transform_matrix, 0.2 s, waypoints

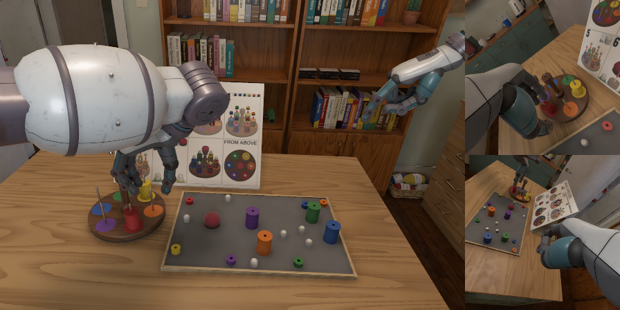R 802 -261 251, 0 0 -100, 39 92 0, 0, tips 44 96 117, 40 136 150, 8 50 80. L 737 315 134, 1 1 -100, -23 -97 -1, 46, tips 21 -25 153, 34 -91 154, 9 -91 155. Camera 181 204 530, 86 -10 -50, -10 -99 3
right matrix: -0.919 0.394 0.003 0.802 0.394 0.919 0.000 -0.261 -0.003 0.002 -1.000 0.251; gripper: 0.000; thumb: 0.044 0.096 0.117; index: 0.040 0.136 0.150; middle: 0.008 0.050 0.080
left matrix: 0.973 -0.229 0.011 0.737 -0.230 -0.973 0.007 0.315 0.009 -0.009 -1.000 0.134; gripper: 0.046; thumb: 0.021 -0.025 0.153; index: 0.034 -0.091 0.154; middle: 0.009 -0.091 0.155

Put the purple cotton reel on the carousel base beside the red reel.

right matrix: -0.919 0.394 0.004 0.802 0.394 0.919 0.001 -0.261 -0.003 0.002 -1.000 0.251; index: 0.040 0.136 0.149; middle: 0.008 0.049 0.080
left matrix: 0.924 -0.382 0.005 0.736 -0.382 -0.924 0.000 0.266 0.004 -0.002 -1.000 0.140; thumb: 0.021 -0.024 0.153
